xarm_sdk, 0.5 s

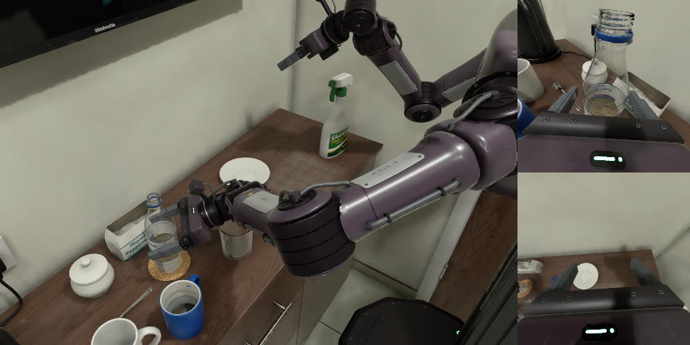R 566 -43 350, 74 2 -67, 2 -100 -1, 99. L 600 456 105, 64 68 -37, 73 -69 0, 94. Camera 75 795 757, 45 -63 -63, -81 -58 0
right.set_servo_cartesian([566.1, -42.7, 350.2, -179.5, -48.2, 0.6])
right.set_gripper_position(765)
left.set_servo_cartesian([599.6, 456.0, 104.7, 179.7, -68.4, 47.0])
left.set_gripper_position(729)

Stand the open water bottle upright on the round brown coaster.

right.set_servo_cartesian([566.1, -42.7, 350.1, -179.5, -48.1, 0.6])
left.set_servo_cartesian([570.2, 425.9, 122.6, 179.7, -68.1, 46.9])
